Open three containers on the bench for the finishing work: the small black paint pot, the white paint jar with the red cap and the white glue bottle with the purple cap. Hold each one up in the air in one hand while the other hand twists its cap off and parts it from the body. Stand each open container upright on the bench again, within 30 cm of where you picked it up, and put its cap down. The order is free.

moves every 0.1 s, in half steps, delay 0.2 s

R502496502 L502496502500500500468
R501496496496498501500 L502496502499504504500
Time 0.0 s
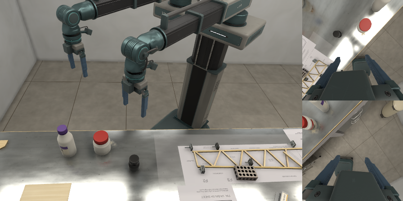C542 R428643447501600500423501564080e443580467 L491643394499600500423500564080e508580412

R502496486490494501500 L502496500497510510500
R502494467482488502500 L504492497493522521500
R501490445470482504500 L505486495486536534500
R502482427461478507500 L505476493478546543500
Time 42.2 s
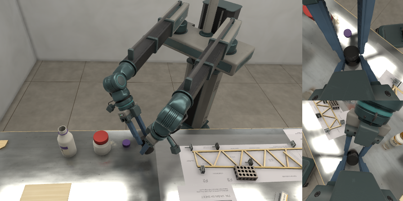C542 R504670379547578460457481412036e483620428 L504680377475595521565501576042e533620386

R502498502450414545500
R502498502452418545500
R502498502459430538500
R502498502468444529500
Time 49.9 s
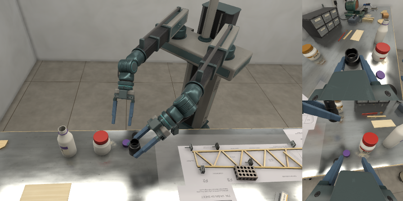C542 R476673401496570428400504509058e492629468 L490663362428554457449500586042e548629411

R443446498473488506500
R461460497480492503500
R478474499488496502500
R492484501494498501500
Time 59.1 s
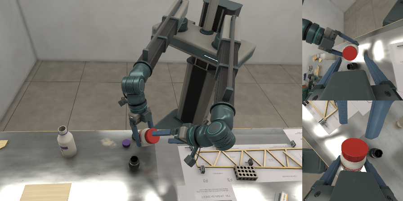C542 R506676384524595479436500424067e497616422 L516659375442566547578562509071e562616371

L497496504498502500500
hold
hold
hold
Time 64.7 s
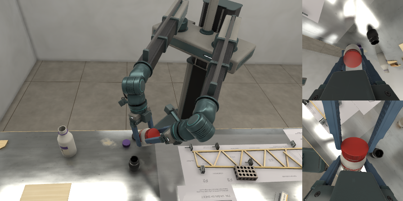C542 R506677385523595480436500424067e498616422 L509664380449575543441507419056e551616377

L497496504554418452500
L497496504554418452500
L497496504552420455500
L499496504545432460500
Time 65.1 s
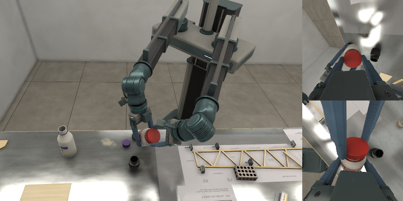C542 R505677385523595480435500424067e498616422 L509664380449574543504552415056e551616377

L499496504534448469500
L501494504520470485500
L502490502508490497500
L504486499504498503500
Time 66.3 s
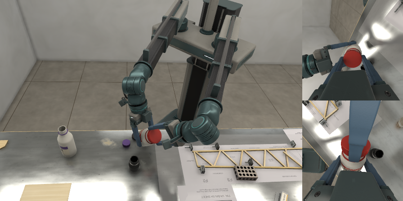C542 R506676385523595480435500424067e498616422 L510662379447571545552570451056e553616375

L533488475501502504500
R498494502 L550496463498504502500
R488492502496506501500 L557510456489506495500
R474490503490514499500 L553526459482506488500
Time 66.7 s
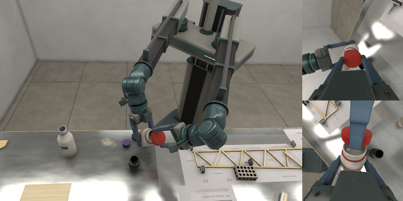C542 R506676385523595480435500424067e498616422 L515661375445570546549572450056e557616371

R450484505482524498500 L533540475473508481500
R428474504473536498500 L509546495469512476500
R413464502467542494500 L493544509466514472500
R413456500462544491500 L488538514468512472500
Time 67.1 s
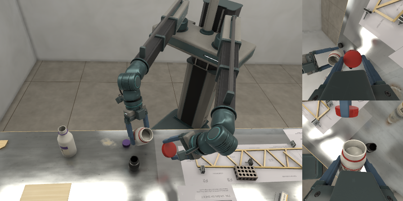C542 R498675384520593468425493434067e494616427 L524668367455581538552558438056e562616367

R413446496460544485500 L484534516468514472500
R416440493459542483500 L480526519470514472508
R420434493461540481500 L478518519472512471500
R428430491461536479500 L480510519474512473500
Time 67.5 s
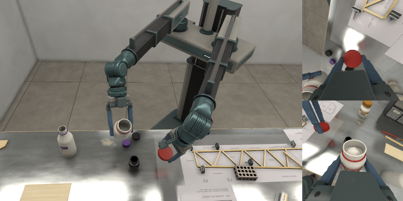C542 R479666383513578439408487464067e483616443 L521676370476595521554531422056e549616379

R438434492465528480500 L482504519477510479500
R453444492472522484500 L486500516483508482500
R471460494480514489500 L491498509490506487500
R482474498487508494500 L495498507493504493500
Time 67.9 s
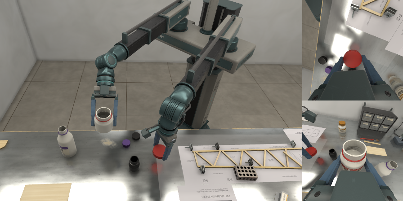C542 R464653381505558419401496490067e474616453 L517679374495600504551506414056e535616392

R492484501494504497500
hold
L500494502
hold
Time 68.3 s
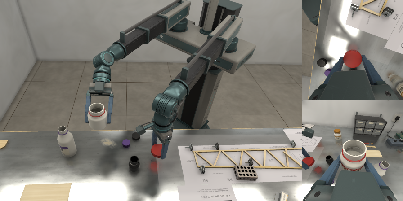C542 R461649380503551414400500497067e471617456 L516680374500600500549500413056e530617396

hold
hold
hold
R502494502
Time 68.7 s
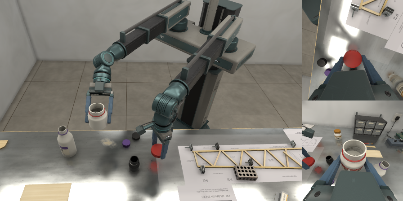C542 R461649380503551414400500496067e471616456 L516680374500600500549500413056e530616396

hold
hold
hold
hold
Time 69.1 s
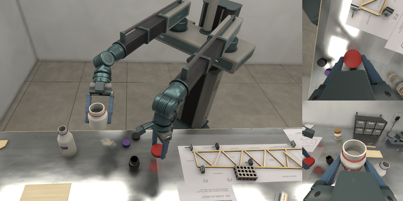C542 R461649380503551414400500496067e471616456 L516680374500600500549500413056e530616396

hold
hold
R503500504 L500500502
R503514504e498520498 L500514502e498520498
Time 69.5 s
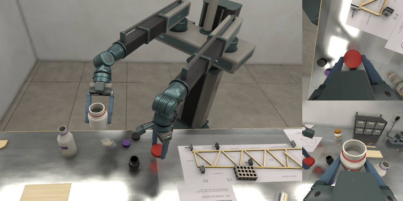C542 R461649380503551414400500496067e471616456 L516680374500600500549500413056e530616396

R500532502e498534498 L500532502e498534498
R500544502e497544496 L500544502e498544498
R500544502e498546498 L500544502e498546498
R501534504e498542500 L500536502e498542498
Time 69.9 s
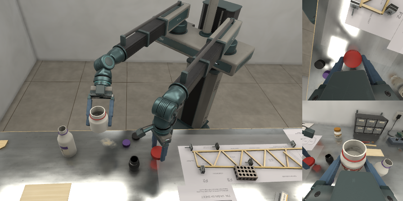C542 R461654380503551414400500496067e471620456 L516685374500600500549500413056e530620396

R501518504e498526500 L500520502e498526498
hold
hold
hold
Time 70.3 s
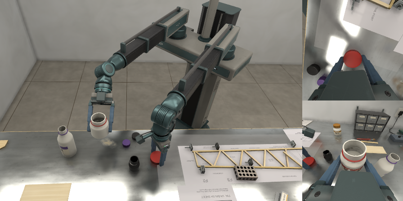C542 R461661380503551414400500496067e471629456 L516692374500600500549500413056e530629396

hold
L500496502500500500523
hold
hold
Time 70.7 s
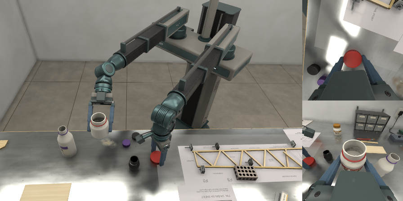C542 R461661380503551414400500496067e471629456 L516692374500600500549500413056e530629396

hold
hold
hold
hold
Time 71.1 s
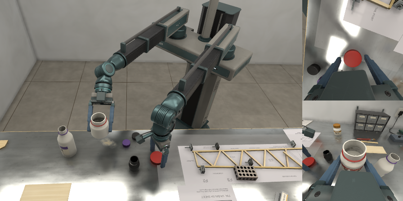C542 R461661380503551414400500496067e471629456 L516692374500600500549500413079e530629396

L503496504497500504500
L504496503493500511500
L507492505487500524500
L509486507480500533500
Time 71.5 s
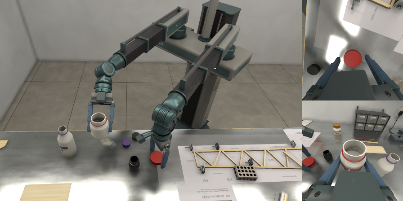C542 R461661380503551414400500496067e471629456 L516692374497600499549500413079e531629396

L511476509477500539500
L512466511475498542500
L514456512471492540500
L515448518467484539500
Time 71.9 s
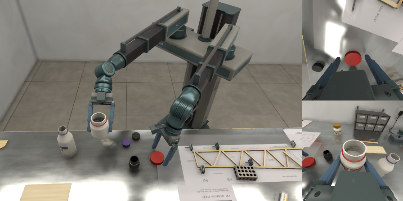C542 R461661380503551414400500496067e471629456 L518689375473595485549500413079e545629406

L515440522467478537500
L513432524467476537500
L515426524467476537500
L515424522470476534500
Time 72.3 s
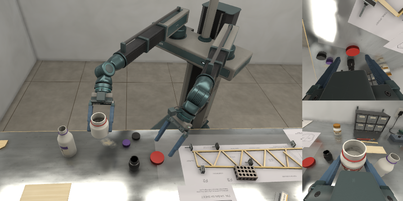C542 R461661380503551414400500496067e471629456 L521678379452578459560496420079e561629424

L513428520474480532500
L508440517479486527500
L506456513486490518500
L503470510491494511500
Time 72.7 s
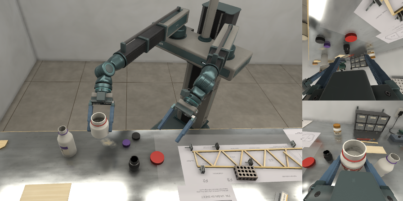C542 R461661380503551414400500496067e471629456 L524663383444555438573497432079e570629444

L503484506495498505500
hold
L500496502
hold
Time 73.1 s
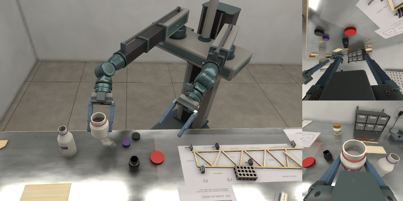C542 R461661380503551414400500496067e471629456 L525659385443547433576498435079e572629449

hold
hold
hold
L500498502
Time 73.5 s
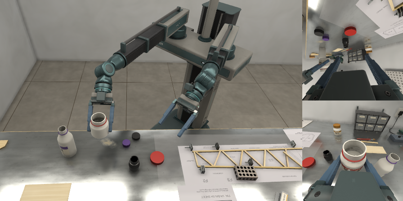C542 R461661380503551414400500496067e471629456 L525659385443547433576498435079e572629449

hold
hold
R500496502
R500504502e498508498 L500504502e500508500
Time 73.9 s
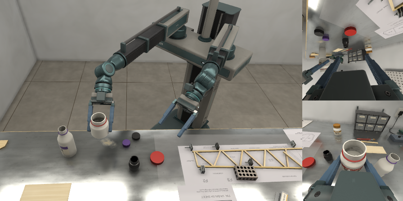C542 R461661380503551414400500496067e471629456 L525659385443547433576498435079e572629449

R502518502e498522500 L500518502e500522500
R502532502e500536500 L500534502e500536498
R500544502e500542498 L502546502e498542498
R501554504e497544494 L502556502e497544494
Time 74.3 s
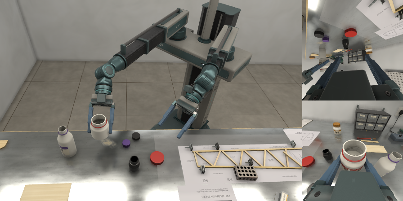C542 R461664380503551414400500496067e471631456 L524662385443547433576498435079e572631449

R501552504e497544496 L500554502e497544496
R500548502e500544498 L500548502e498544498
R500544502e498544498 L501544504e500544500
R500544502e498544498 L503544504e500544500
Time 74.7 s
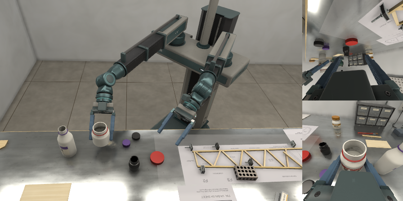C542 R461675380503553415400500496067e471641455 L524673384444549434576498435079e571641449

R500544502e498544500 L500546502e500544498
R500540502e498544500 L500542502e500544498
R501530504e499544504 L500532502e500544502
R503516504e498526502 L502516502e502526502
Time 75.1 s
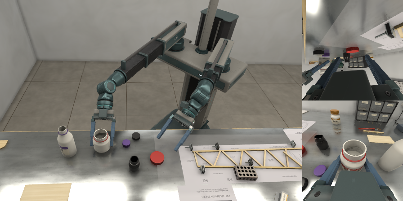C542 R461685380503553415400500496067e471651455 L525683385443549433576498435079e571651449

hold
R502498502
hold
hold
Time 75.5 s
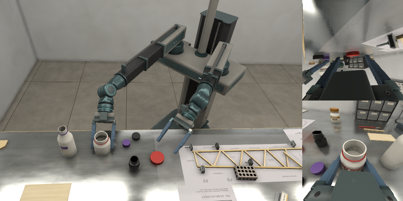C542 R461689380503551414400500497067e471656456 L525686385443547433576498435079e572656449

R502498502500498500513
hold
R500498502500500500500
L500498502
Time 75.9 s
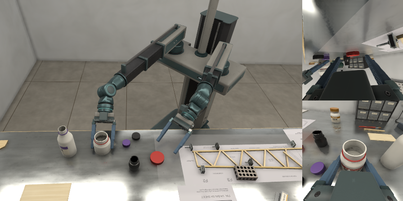C542 R461689380503551414400500496067e471656456 L525686385443547433576498435079e572656449

R502496502
hold
R501496504
R500494514
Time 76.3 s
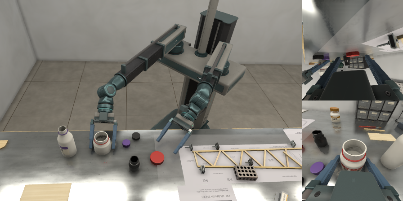C542 R461689380503551414400500496080e471656456 L525686385443547433576498435079e572656449

R500492532498500500500
R500486561494500501500
R497480583492500499500
R497476595490500499500
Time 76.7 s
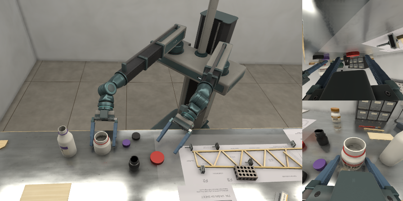C542 R461688384503550414400500496080e471656459 L525686385443547433576498435079e572656449

R498474593488500500500
R497474581488500500500
R498478563490500499500
R500482542492500499500
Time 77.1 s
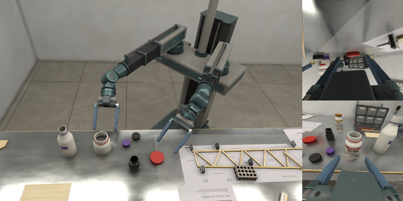C542 R460684404503543410400500496080e472656479 L525686385443547433576498435079e572656449

R499488526
R500494512
R501496504
hold
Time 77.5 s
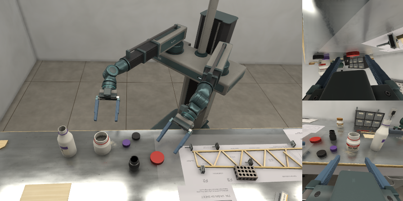C542 R460681412503539408400500497080e472656490 L525686385443547433576498435079e572656449

hold
hold
hold
hold
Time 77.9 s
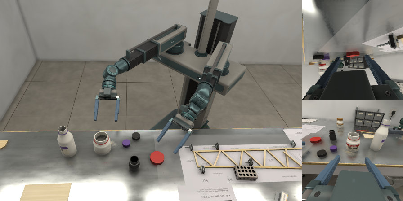C542 R460681412503539408400500496080e472656490 L525686385443547433576498435079e572656449

R500496502
hold
hold
hold
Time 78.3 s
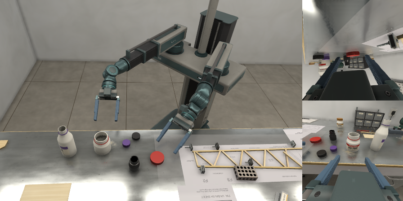C542 R460681412503539408400500496080e472656490 L525686385443547433576498435079e572656449

hold
hold
hold
hold
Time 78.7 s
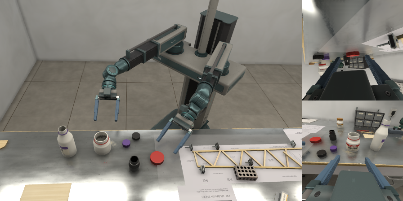C542 R460681412503539408400500496080e472656490 L525686385443547433576498435079e572656449

hold
hold
hold
hold
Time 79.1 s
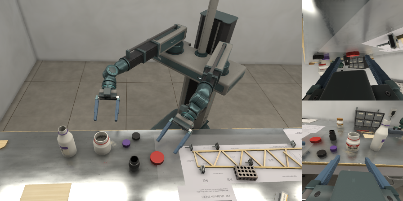C542 R460681412503539408400500496080e472656490 L525686385443547433576498435079e572656449

hold
hold
hold
hold
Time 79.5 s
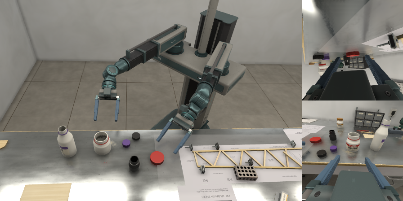C542 R460681412503539408400500496080e472656490 L525686385443547433576498435079e572656449

hold
hold
hold
hold
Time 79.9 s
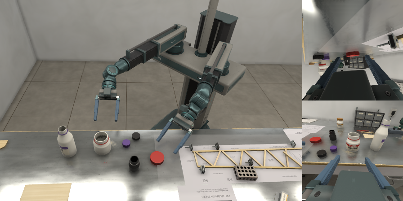C542 R460681412503539408400500496080e472656490 L525686385443547433576498435079e572656449

done
